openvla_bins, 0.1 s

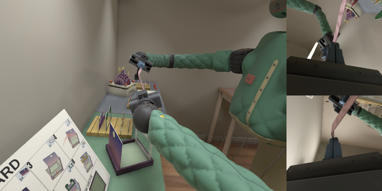R -8 -128 708, 4 34 -94, 88 43 19, 0. L 6 -7 674, -3 -36 93, -95 29 8, 0. Camera 519, 8 -94 -33

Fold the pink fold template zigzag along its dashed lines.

128 128 128 128 129 125 0 128 128 128 128 127 131 0
